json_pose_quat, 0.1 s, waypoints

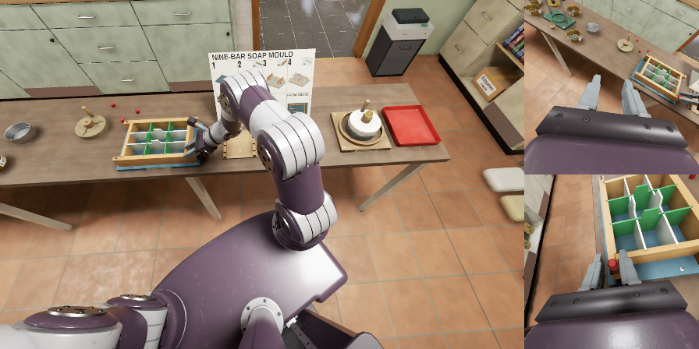R 538 -57 88, 41 69 -60, 86 -51 0, 29. L 437 403 388, 82 -7 -57, -9 -100 -1, 40. Base. Camera -4 -35 771, 39 -26 -88, -56 -83 0
{"right": {"position": [0.538, -0.057, 0.088], "rotation": [0.223, -0.776, -0.442, -0.391], "gripper": 0.029}, "left": {"position": [0.437, 0.403, 0.388], "rotation": [0.017, 0.886, -0.040, 0.462], "gripper": 0.040}, "base": [0.000, 0.000, 0.000]}

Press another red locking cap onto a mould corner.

{"right": {"position": [0.534, -0.056, 0.137], "rotation": [0.249, -0.743, -0.494, -0.377], "gripper": 0.032}, "left": {"position": [0.437, 0.404, 0.388], "rotation": [0.020, 0.885, -0.047, 0.463]}}
